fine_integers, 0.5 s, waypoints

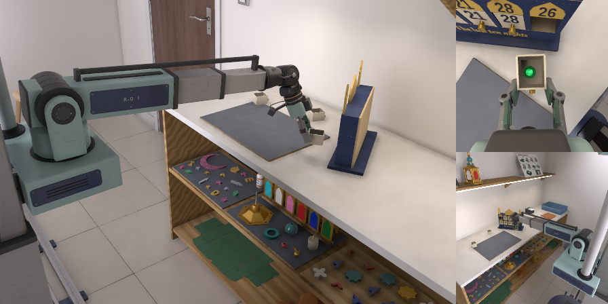R 838 -128 84, 26 -33 -91, -79 -62 0, 45. Base. Camera -218 -1088 801, 52 70 -49, 81 -59 1
83825,-12776,8403,26109,-12660,5691,4537,0,0,0

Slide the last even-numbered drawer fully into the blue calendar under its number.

84940,-16672,8398,24859,-14484,5427,3957,-1,20,0
